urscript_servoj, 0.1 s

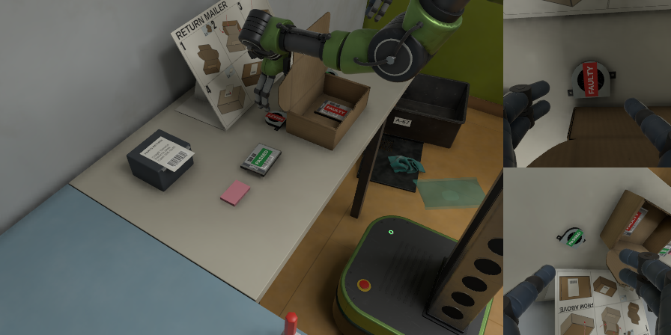R joints 14 -15 123 -5 -78 -123, 429 -247 212, 19 43 -88, -48 82 30, 68, tips 0 -43 145, 12 42 147, -12 42 147. L joints -5 15 69 39 -86 85, 545 110 85, 0 2 -100, -12 -99 -2, 79, tips 0 49 145, 12 -47 147, -12 -47 147. Torso joints 811. Base. Camera 74 902 758, 40 -57 -72, -83 -55 -3
servoj([0.2362, -0.2597, 2.1425, -0.0856, -1.3655, -2.1477]) # right
rq_move(118) # right
set_thumb([0.000, -0.043, 0.145]) # right
set_index([0.012, 0.042, 0.147]) # right
set_middle([-0.012, 0.042, 0.147]) # right
servoj([-0.0921, 0.2700, 1.2003, 0.6843, -1.5089, 1.4874]) # left
rq_move(94) # left
set_thumb([0.000, 0.049, 0.145]) # left
set_index([0.012, -0.047, 0.147]) # left
set_middle([-0.012, -0.047, 0.147]) # left
set_torso([0.811])
set_base([0.000, 0.000, 0.0000])

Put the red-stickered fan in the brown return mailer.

rq_move(117) # right
servoj([-0.0987, 0.3000, 1.0806, 0.6877, -1.4524, 1.4159]) # left
set_base([0.000, 0.000, 0.0002])
